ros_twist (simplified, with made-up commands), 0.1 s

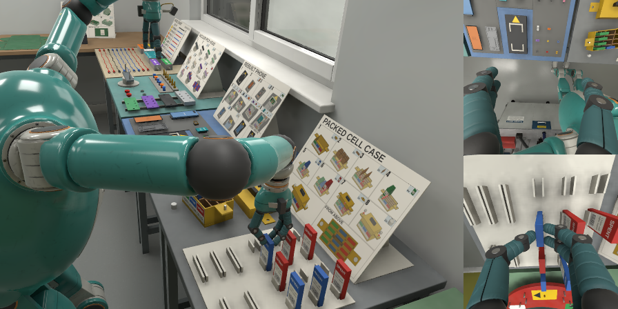R 501 -274 90, 0 -1 -100, 100 0 0, 10, tips 0 -15 145, 12 11 147, -12 11 147. L 370 356 405, 0 -1 -100, 0 -100 1, 126, tips 0 75 145, 12 -74 147, -12 -74 147. Base. Camera 114 -907 696, 35 81 -46, 92 -38 5

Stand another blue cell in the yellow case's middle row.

right_twist: {linear: {x: 0.000, y: 0.000, z: 0.006}, angular: {x: 0.00, y: 0.00, z: 0.00}}
right_gripper: {position: 0.000}
right_thumb: {thumb_x: 0.000, thumb_y: 0.052, thumb_z: -0.031}
right_index: {index_x: 0.000, index_y: -0.033, index_z: -0.026}
right_middle: {middle_x: 0.000, middle_y: -0.039, middle_z: -0.026}
left_twist: {linear: {x: 0.000, y: 0.000, z: 0.000}, angular: {x: 0.00, y: 0.00, z: 0.00}}
left_gripper: {position: 0.126}
left_thumb: {thumb_x: 0.000, thumb_y: 0.000, thumb_z: 0.000}
left_index: {index_x: 0.000, index_y: 0.000, index_z: 0.000}
left_middle: {middle_x: 0.000, middle_y: 0.000, middle_z: 0.000}
cmd_vel: {linear: {x: 0.000, y: 0.000}, angular: {z: 0.00}}
